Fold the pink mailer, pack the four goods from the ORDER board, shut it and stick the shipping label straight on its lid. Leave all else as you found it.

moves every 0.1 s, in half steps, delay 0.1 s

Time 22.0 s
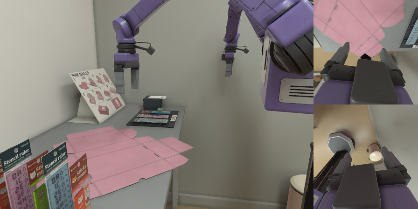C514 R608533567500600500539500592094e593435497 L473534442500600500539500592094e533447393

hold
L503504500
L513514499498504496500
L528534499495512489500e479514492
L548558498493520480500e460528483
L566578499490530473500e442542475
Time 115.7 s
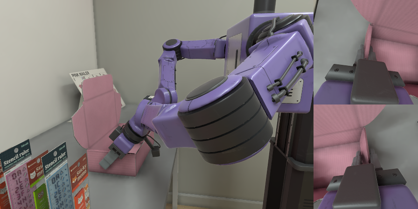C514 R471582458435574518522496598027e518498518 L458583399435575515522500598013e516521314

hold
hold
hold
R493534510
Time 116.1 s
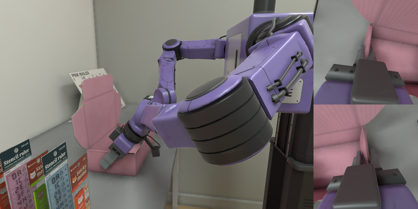C514 R471583458437575519522494597026e518498518 L458583399435575515522500598013e516521314

hold
hold
hold
hold
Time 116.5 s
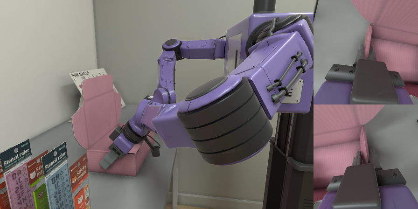C514 R472583458437575520523494597026e518498517 L458583399435575515522500598013e516521314

hold
hold
R491530508503498500500
R491530506502498501503
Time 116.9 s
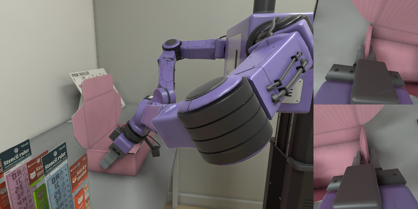C514 R472583458438576520523493597026e518498517 L458583399435575515522500598013e516521314

R490532503496498502500
R488532499493498502500
R489532502
R490532507502500504492
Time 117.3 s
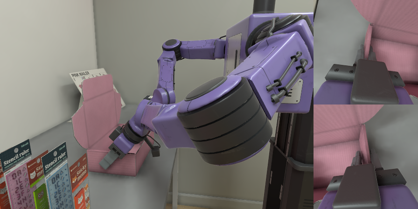C514 R472584457439577517522496597030e518498518 L458583399435575515522500598013e516521314

R491530516513500502500
R492528521522500501500e490514480
R493524520526498499500e489516477
R492520521526498499500e489512477
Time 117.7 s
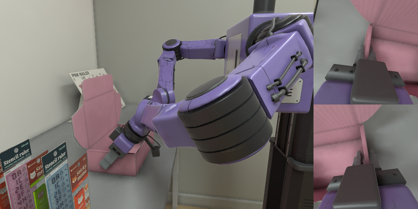C514 R472584459440577522522490597024e517498516 L458583399435575515522500598013e516522314

R493516522523498499500
R493516522522500501500
R493518520516500502500
R491522518
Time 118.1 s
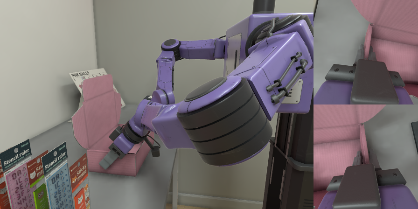C514 R472584460441576528521481596024e516498514 L458583399435575515522499598013e516521314

R491530518
R491536518
R491542518
R491546518506502505500
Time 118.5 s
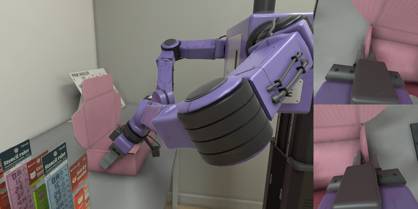C514 R472584460441576528521480596024e516498514 L458583399435575515522499598013e516521314

R491548516
hold
R492548514
hold
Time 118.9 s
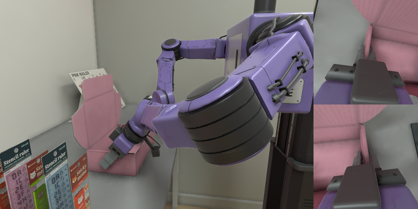C514 R472584460441576528521481596024e516498514 L458583399435575515522500598013e516521314

R492548514508502503500
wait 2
R491532518512502504500
R492520521515502503500
R492516521518502503500
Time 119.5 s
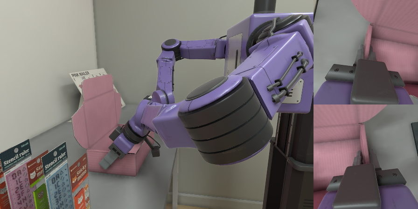C514 R472585460441576528520481596024e516497514 L458583399435575515522500598013e516522314

R492518521518502503500
R492524521
R493534520
R493538520
